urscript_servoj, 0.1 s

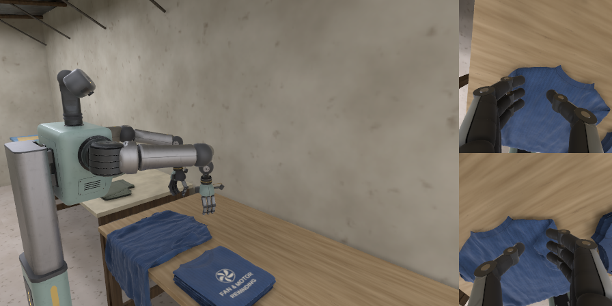R joints 85 18 -99 69 -79 0 -106, 607 -120 148, 0 0 -100, -39 -92 0, 36, tips 0 -27 145, 23 26 147, 0 26 147, -23 26 147. L joints 86 20 -100 61 -77 1 -122, 640 166 149, 1 -1 -100, 27 -96 1, 35, tips 0 27 145, 23 -26 146, 0 -25 146, -23 -26 146. Torso joints 832. Base. Camera -305 -1176 804, 69 68 -24, 70 -71 1
servoj([1.4892, 0.3156, -1.7287, 1.1964, -1.3724, -0.0046, -1.8538]) # right
rq_move(183) # right
set_thumb([0.000, -0.027, 0.145]) # right
set_index([0.023, 0.026, 0.147]) # right
set_middle([0.000, 0.026, 0.147]) # right
set_ring([-0.023, 0.026, 0.147]) # right
servoj([1.4923, 0.3489, -1.7369, 1.0668, -1.3480, 0.0260, -2.1372]) # left
rq_move(184) # left
set_thumb([0.000, 0.027, 0.145]) # left
set_index([0.023, -0.026, 0.146]) # left
set_middle([0.000, -0.025, 0.146]) # left
set_ring([-0.023, -0.026, 0.146]) # left
set_torso([0.832])
set_base([0.000, 0.000, 0.0000])

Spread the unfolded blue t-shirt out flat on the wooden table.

servoj([1.5002, 0.3166, -1.7309, 1.2038, -1.3775, 0.0034, -1.8475]) # right
rq_move(182) # right
set_thumb([0.000, -0.028, 0.145]) # right
servoj([1.5003, 0.3530, -1.7296, 1.0743, -1.3600, 0.0266, -2.1349]) # left
set_thumb([0.000, 0.028, 0.146]) # left
set_middle([0.000, -0.026, 0.146]) # left
set_ring([-0.023, -0.026, 0.147]) # left
set_torso([0.805])
